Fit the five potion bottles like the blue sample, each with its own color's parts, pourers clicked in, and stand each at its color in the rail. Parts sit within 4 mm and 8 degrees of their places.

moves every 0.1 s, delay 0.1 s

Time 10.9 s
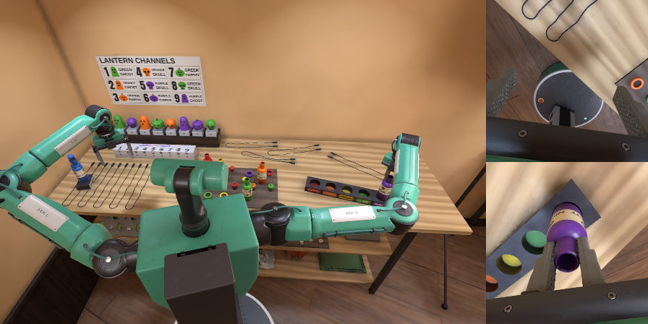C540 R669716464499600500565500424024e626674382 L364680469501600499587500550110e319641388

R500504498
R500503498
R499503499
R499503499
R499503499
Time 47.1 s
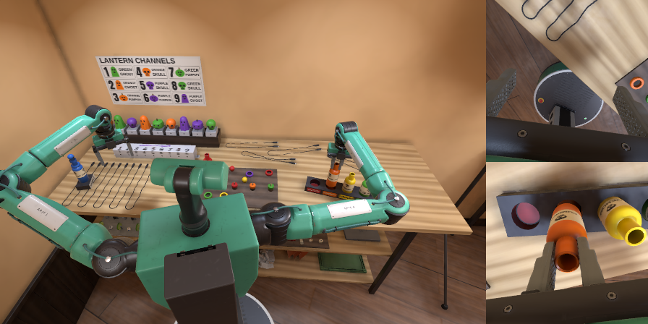C540 R612713484500600500597500478024e625676393 L364680469501600499587500550110e318641388

R499499499
hold
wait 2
R498498498
R497498498
hold
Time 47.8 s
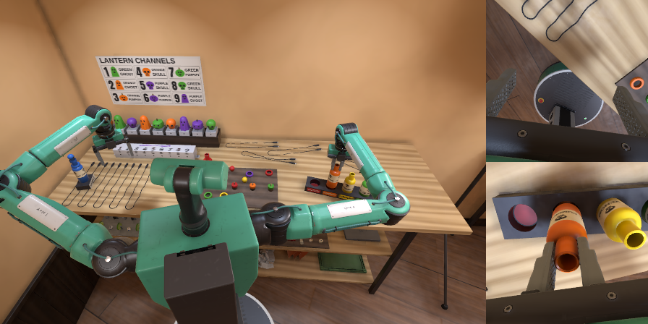C540 R612713484500600500597500478024e625676393 L364680469500600499587500550110e318641388

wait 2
R500499499
R500501499
R500502499
R499503499
R499504499
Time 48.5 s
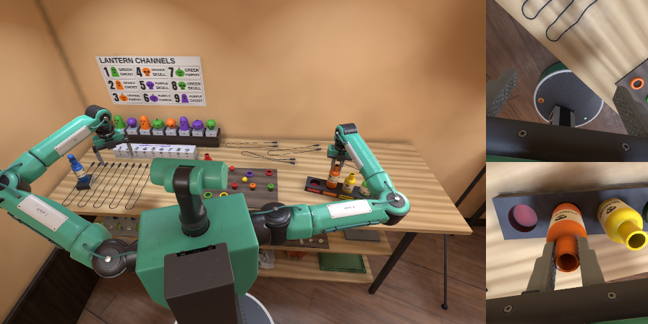C540 R612714484500600500597500478024e625676393 L364680469501600499587500550110e318641388

R499504499
R500503499
R500503499
R499503499
R499503498
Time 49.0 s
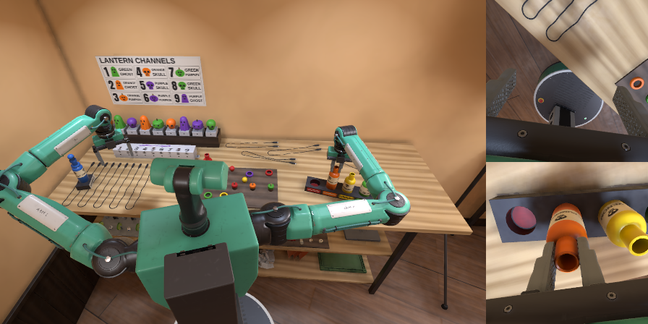C540 R612717484500600500597500478024e625676393 L364680469501600499587500550110e318641388

R499504498
R499504499
R499504499
R499504499
R499503499
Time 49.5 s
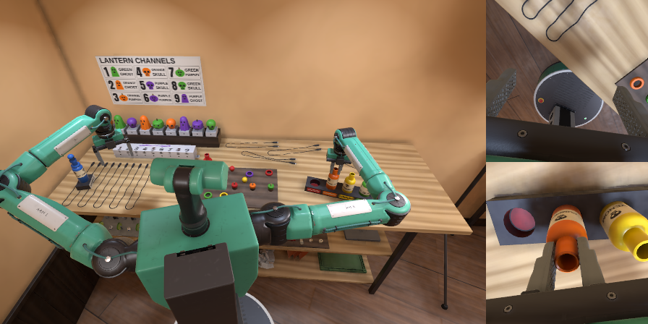C540 R612720484500600500597500478024e626676392 L364680469501600499587500550110e318641388

R499503499
R499504499
R500504499
R500502499
hold
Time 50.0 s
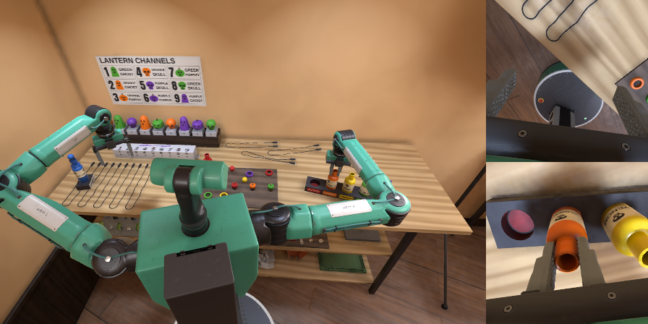C540 R612722484500600500597500478024e626676392 L364680469501600499587500550110e318641388

hold
R500499499
hold
hold
hold
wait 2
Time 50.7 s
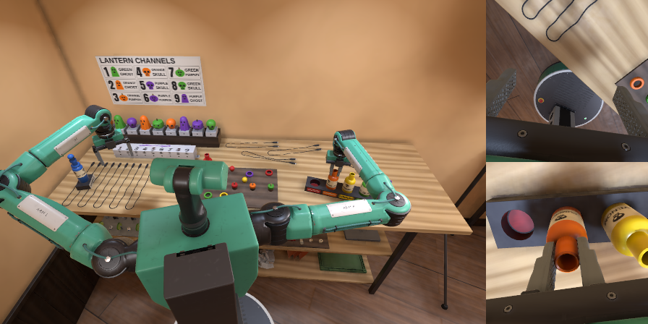C540 R612722484500600500597500478024e626676392 L364680469501600499587500550110e318641388

hold
hold
R499499499500500500514
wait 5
R500486499
R499473499
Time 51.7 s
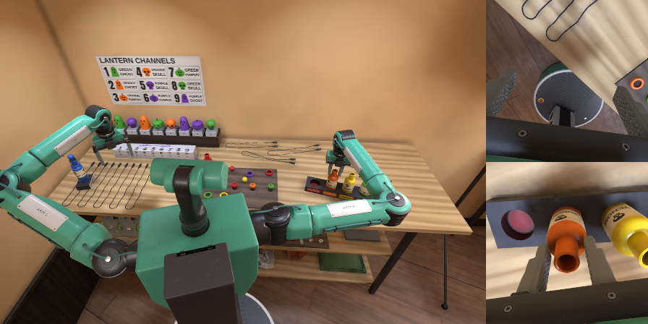C540 R612722484500600500597500478038e626676392 L364680469501600499587500550110e318641388

R496466499
R490464501
R475468504
R459476508
R447484511500499499500
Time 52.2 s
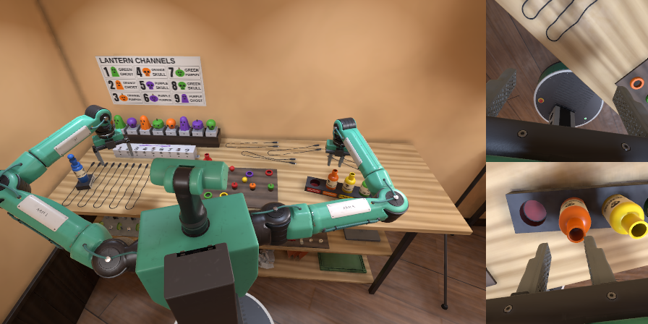C540 R607706485499600500597501478038e625676397 L364680468500600499587500550110e318641388

R440489512
R438493511500498500500
R438496511500497500505
R439498511e483500542 Le500500500
R438499512500498501500
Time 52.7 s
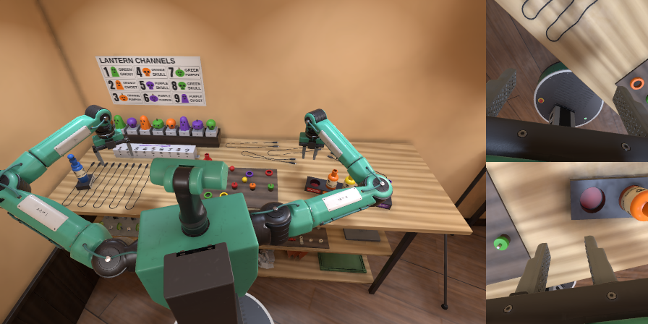C540 R576701492501600500598499481043e619677416 L364680469500600499587500550110e318641388

R438499512
R438501512500498500500
R439501512500498500500
R439500512501498501500e466498542
R439500512501498501500e465489538
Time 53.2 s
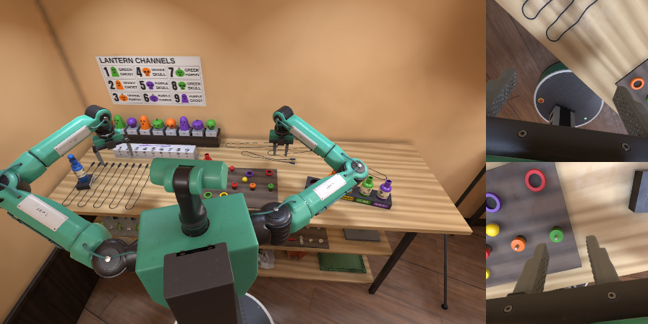C540 R542701500501600500599499484043e606678440 L363680469500600499587500550110e318640388

R439501511500498500500e464483536
R439501512500498500500e459484536
R439500513501498501500e455489535
R439501512501498501500e454495532
R439502512500498501500e449497531
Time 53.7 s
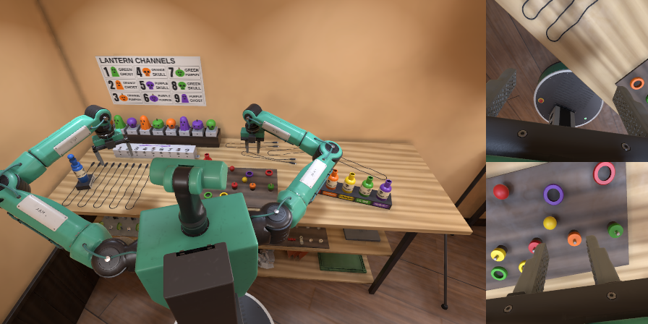C540 R509702507501600500599499487043e585671460 L363680469501600499587500550110e318640388

R439503512500498500500
R439504512501498500500
R440505512501498501500
R441506512501498501500
R443508511
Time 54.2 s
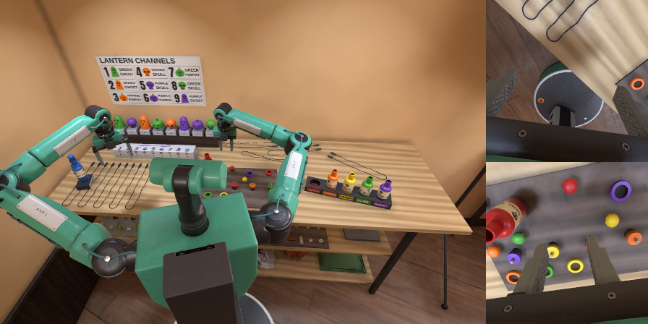C540 R475704515500600500600500491043e557669475 L363680469501600499587500550110e318640388

R448511510500499500500
R463514508
R478515505501499501500
R491509502
hold
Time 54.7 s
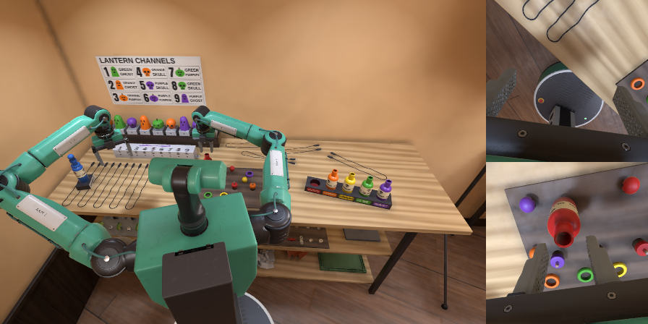C540 R451711520501600500600499493043e534671480 L363680469501600499587500550110e318640388

hold
hold
hold
hold
R503500500
R504500500
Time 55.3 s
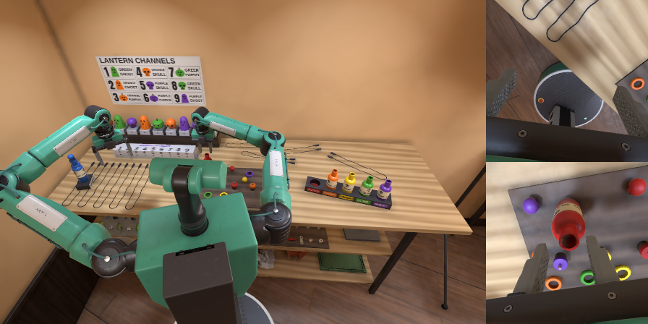C540 R450711520500600500600500493043e533672480 L363680468501600499587500550110e318640388

hold
hold
R501508498
R501517498
R501520498
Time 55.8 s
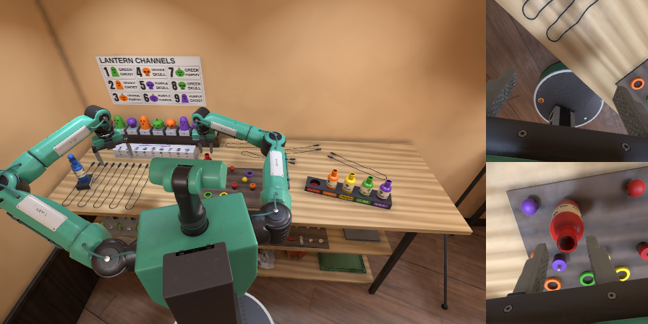C540 R451713520500600500600500493043e534672480 L363680468501600499587500550110e318640388

R501517499
R501513499
R502508499
hold
R501501499
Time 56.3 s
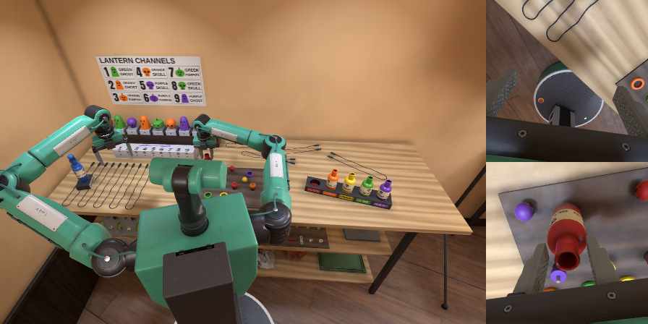C540 R451722520500600500600500493043e535677480 L363680468501600499587500550110e318640388

R501499499500500500460
R501499499500500500460
R501499499500500500463
hold
hold
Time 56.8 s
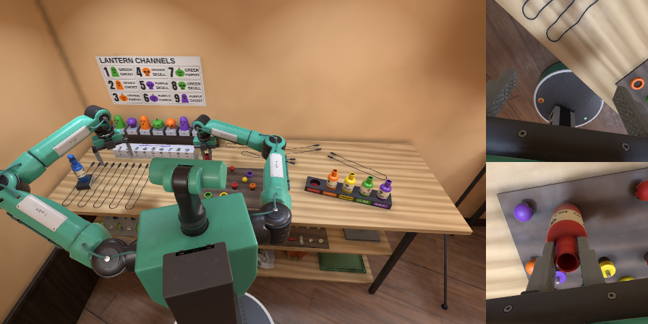C540 R451722520500600500600500493024e535677480 L363680468501600499587500550110e318640388

hold
R504488498
R511477497
R526473495
R542476492
R554481489
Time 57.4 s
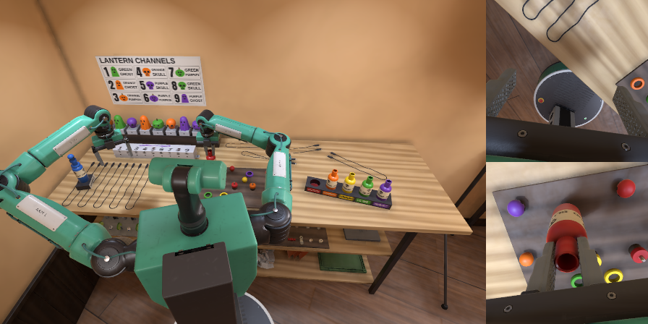C540 R461712518500600500600500493024e545673478 L363680468501600499587500550110e318640388

R558485488
R560489487
R561492487
R561494488e552499476
R561496488
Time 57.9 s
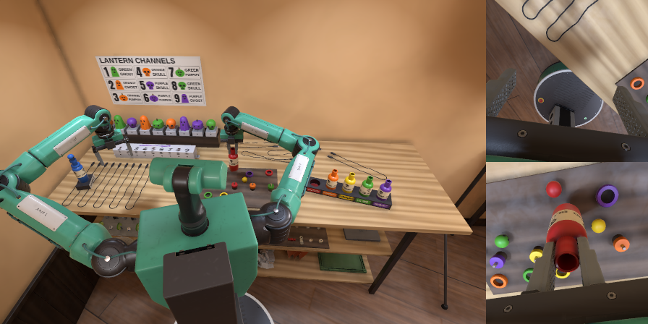C540 R490707512500600501600500493024e568673471 L363680468501600499587500550110e318640388

R561496487
R561496487
R560497487
R560498487
R560498487
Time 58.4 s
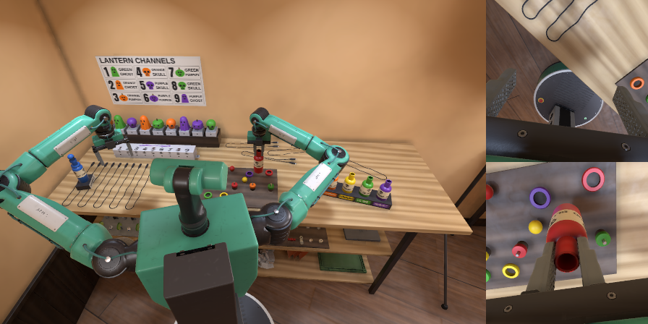C540 R523706505500600500600500493024e594674454 L363680468501600499587500550110e318641388

R560498487e534500461
R560498487
R560498488
R559499488
R559500488
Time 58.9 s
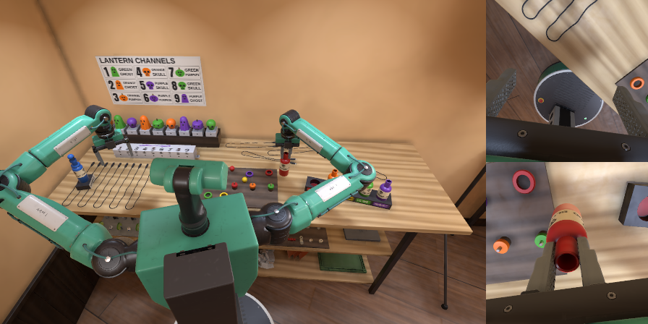C540 R556706498500600500600500493024e612675431 L364680468501600499587500550110e318641388

R559502487
R558503487
R554505488
R547508490
R532512493
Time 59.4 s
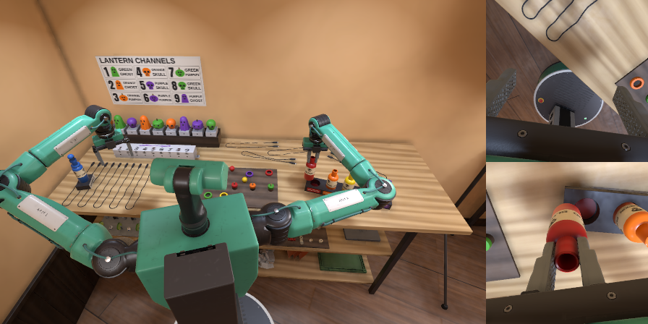C540 R589709491500600500600500493024e622677407 L364680468501600499587500550110e318641388

R517514495
R506509497
R501502499
hold
hold
hold
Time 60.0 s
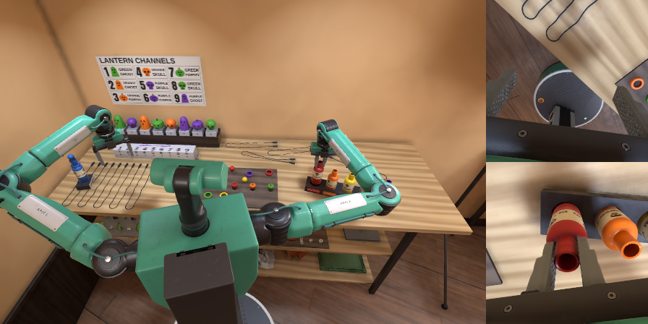C540 R594713490500600500600500493024e623677404 L364680469501600499587500550110e318641388

hold
R498498498
R497498498
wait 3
R500499499
R500500499
R500502499
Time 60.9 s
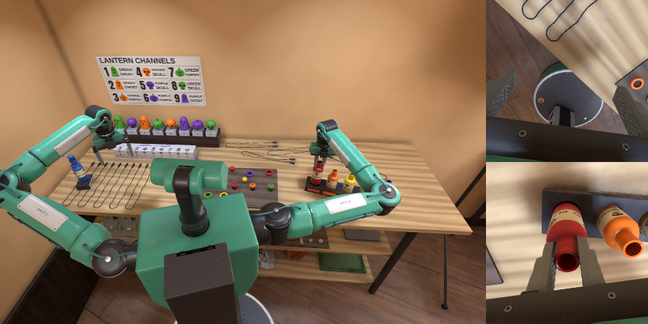C540 R593713490500600500600500493024e623677404 L364680469501600499587500550110e318641388

R500503499
R500504499
R499504499
R499504499
R499504499
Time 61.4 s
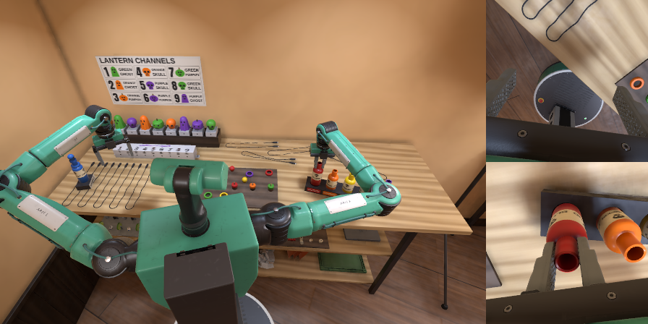C540 R593716490500600500600500493024e623677404 L364680469501600499587500550110e318641388

R500503498
R500503498
R499503499
R499504499
R499504499
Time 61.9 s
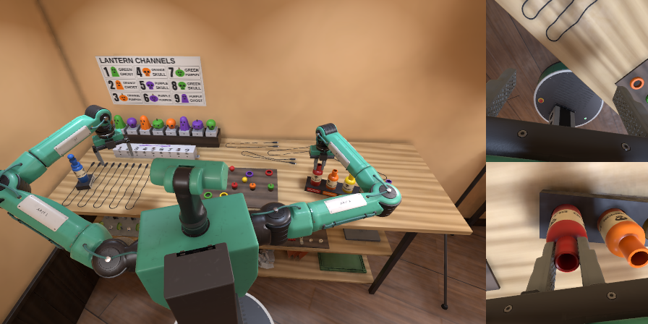C540 R593718490500600500600500493024e624677403 L364680469501600499587500550110e318641388

R500503499
R500503499
R500504499
R499504499
R499503498
